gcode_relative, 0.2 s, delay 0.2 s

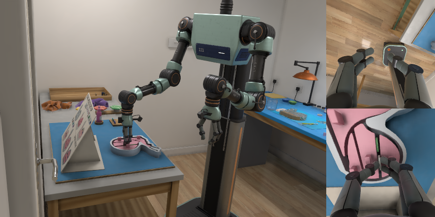R 525 -184 73, 0 3 -100, 34 94 3, 1, tips 0 -11 146, 12 7 147, -12 8 147. L 444 281 235, 0 0 -100, 0 -100 0, 30, tips 0 24 146, 12 -23 147, -12 -23 147. Base. Camera 1369 973 691, -66 -70 -29, -74 67 8

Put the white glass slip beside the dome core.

T1 G91 G1 X0.3 Y-0.3 Z3.8 A0.0 B0.0 C0.0 S14.1
T1 M100 (thumb) 0.0 -6.0 0.1
T1 M100 (index) 0.0 6.9 0.1
T1 M100 (middle) 0.0 5.8 0.1
T2 G91 G1 X0.0 Y0.0 Z0.0 A0.0 B0.0 C0.0 S29.6
